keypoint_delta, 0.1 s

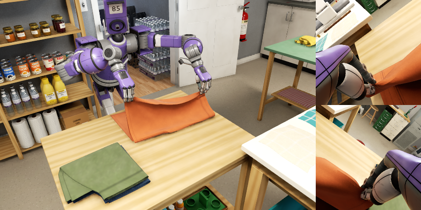R -159 575 1027, 0 100 0, 53 1 -85, 0, tips 15 38 125, 21 50 126, 3 48 126, -12 47 122. L 209 661 1228, 0 100 0, -53 0 85, 0, tips 14 -39 124, 22 -51 126, 6 -51 125, -12 -47 122. Base. Camera 1590, -2 51 86, 100 5 0

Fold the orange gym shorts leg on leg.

R501499499t507545473i496472484m502487492r500501500 L500500500t508457474i495529484m499514492r500500500 B500500500
